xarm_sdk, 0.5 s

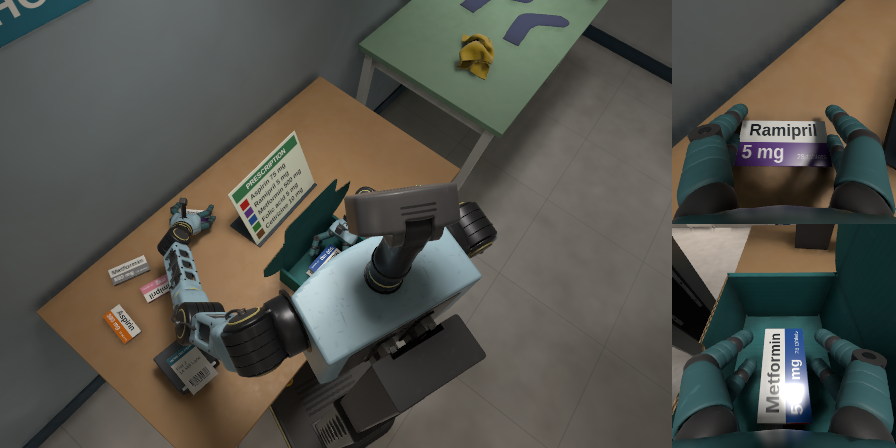R 300 -78 867, -30 76 -57, 93 37 0, 63, tips 19 -40 131, 19 40 131, -19 40 131, -19 -40 131. L 645 195 828, 67 -42 -61, -53 -85 0, 82, tips 19 52 134, 19 -47 135, -19 -59 132, -19 58 132. Base. Camera -119 290 2105, 36 -32 -88, -50 -86 11
right.set_servo_cartesian([300.0, -77.7, 867.4, 179.7, -55.0, 111.9])
right.set_gripper_position(481)
right.move_thumb(18.6, -39.7, 131.2)
right.move_index(18.6, 39.7, 131.3)
right.move_middle(-18.6, 39.6, 131.0)
right.move_ring(-18.6, -40.0, 131.3)
left.set_servo_cartesian([644.7, 194.5, 827.6, 179.7, -52.1, -31.5])
left.set_gripper_position(628)
left.move_thumb(18.6, 52.0, 133.7)
left.move_index(18.6, -46.7, 134.7)
left.move_middle(-18.6, -58.6, 132.1)
left.move_ring(-18.6, 57.7, 132.0)
base.move(0.0, 0.0, 0.0)

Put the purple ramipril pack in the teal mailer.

right.set_servo_cartesian([302.0, -83.3, 896.6, 179.8, -55.0, 111.8])
right.set_gripper_position(485)
right.move_thumb(18.6, -39.7, 131.1)
right.move_middle(-18.6, 39.4, 131.0)
right.move_ring(-18.6, -39.5, 131.0)
left.set_servo_cartesian([644.6, 196.0, 850.7, 179.7, -52.1, -31.4])
left.set_gripper_position(611)
left.move_thumb(18.6, 52.2, 133.8)
left.move_index(18.6, -44.9, 134.6)
left.move_middle(-18.6, -45.3, 134.7)
left.move_ring(-18.6, 44.3, 134.5)
base.move(0.0, 0.2, 0.0)
